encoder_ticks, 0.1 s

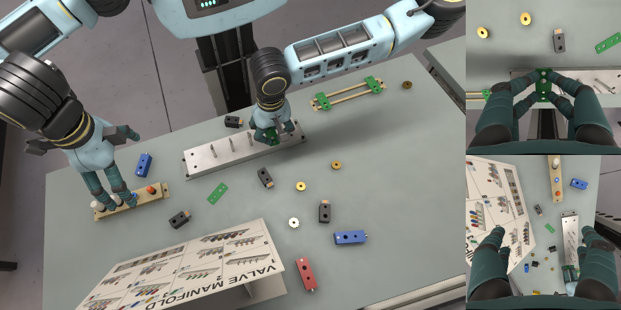R joints 67 72 -49 121 -87 109 58, 393 -302 331, 0 0 -100, -98 19 0, 112, tips 19 -66 131, 19 66 131, -19 66 131, -19 -66 131. L joints 76 22 -98 117 -108 85 4, 325 10 149, 1 0 -100, -4 -100 0, 10, tips 19 14 131, 19 -13 130, -19 -13 130, -19 14 130. Torso joints 847. Base. Camera 657 -108 763, -45 1 -89, 29 95 -14
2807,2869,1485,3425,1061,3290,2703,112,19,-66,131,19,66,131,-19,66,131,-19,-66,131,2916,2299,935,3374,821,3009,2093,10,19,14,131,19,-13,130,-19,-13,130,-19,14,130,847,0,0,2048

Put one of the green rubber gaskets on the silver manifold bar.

2807,2869,1485,3425,1062,3290,2704,112,19,-66,131,19,66,131,-19,66,131,-19,-66,131,2889,2188,906,3353,791,3007,2208,0,19,10,130,19,-8,129,-19,-7,129,-19,8,128,847,0,0,2048
